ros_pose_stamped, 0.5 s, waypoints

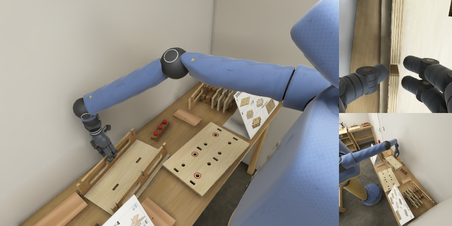R 863 201 99, -7 -3 -100, -97 -24 8, 19, tips 0 -21 176, 15 20 178, -15 20 178. Base. Camera 45 472 1083, 56 -49 -67, -70 -72 -5
pose: {position: {x: 0.8633, y: 0.2009, z: 0.0989}, orientation: {x: 0.786, y: -0.617, z: -0.018, w: 0.035}}
gripper: {position: 0.0186}
thumb: {thumb_x: 0.0000, thumb_y: -0.0214, thumb_z: 0.1758}
index: {index_x: 0.0152, index_y: 0.0198, index_z: 0.1783}
middle: {middle_x: -0.0152, middle_y: 0.0196, middle_z: 0.1781}
base: {forward: 0.0000, left: 0.0000, turn_left: 0.000}

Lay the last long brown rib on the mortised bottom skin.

pose: {position: {x: 0.8650, y: 0.1797, z: 0.1431}, orientation: {x: 0.786, y: -0.617, z: -0.018, w: 0.035}}
gripper: {position: 0.0234}
thumb: {thumb_x: 0.0000, thumb_y: -0.0233, thumb_z: 0.1768}
index: {index_x: 0.0152, index_y: 0.0222, index_z: 0.1783}
middle: {middle_x: -0.0152, middle_y: 0.0225, middle_z: 0.1781}
base: {forward: 0.0000, left: -0.0001, turn_left: -0.001}
